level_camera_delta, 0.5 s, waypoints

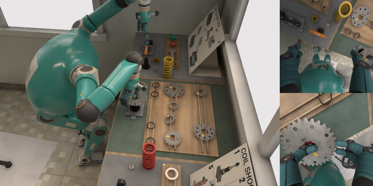R -48 867 827, -9 99 -14, -51 -17 -84, 41, tips 0 -29 129, 12 29 130, -12 29 130. L 19 708 1177, 0 100 0, 22 0 -98, 126, tips 0 75 145, 12 -74 147, -12 -74 147. Base. Camera 958, 0 70 72, 100 0 0

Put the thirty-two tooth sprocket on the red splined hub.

R499501500500500500503t500498500i500502500m500502500 L500500500
